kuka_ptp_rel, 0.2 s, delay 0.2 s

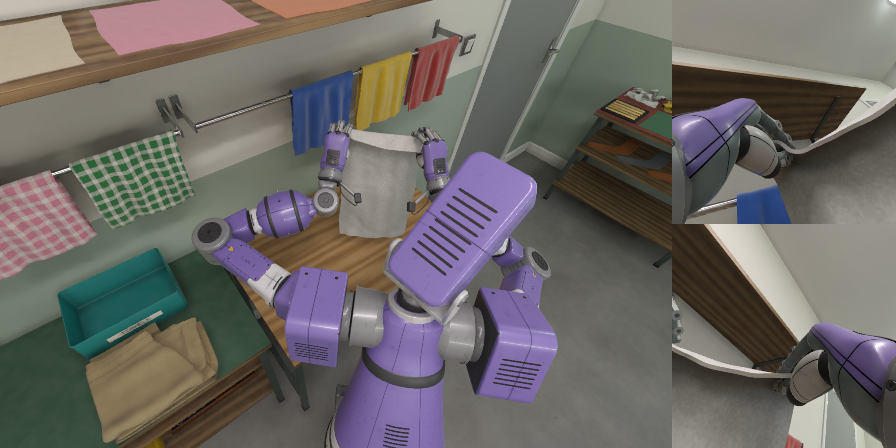R joints 91 31 -55 127 -25 -55 77, 543 8 530, 91 40 -8, 9 0 100, 0, tips 16 43 122, 20 57 126, 4 58 126, -13 50 122. L joints 113 69 -78 135 -26 -64 98, 543 201 531, 100 -4 -8, -8 1 -100, 0, tips 17 -49 121, 25 -58 126, 4 -54 124, -13 -50 122. Torso joints 437. Base. Camera -255 117 1052, 65 9 -75, 15 -99 2

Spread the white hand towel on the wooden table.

; hold
